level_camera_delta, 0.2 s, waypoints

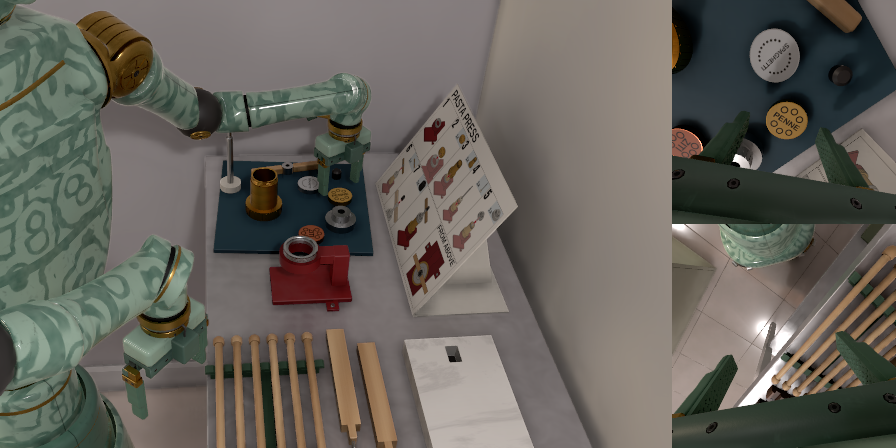R -171 890 724, 0 100 0, 54 0 84, 110. L 75 985 1344, -1 100 -1, 78 1 62, 74. Base. Camera 1039, 4 63 77, 100 -7 0

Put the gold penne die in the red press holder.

R500500500 L499505505501500500500 B500500500
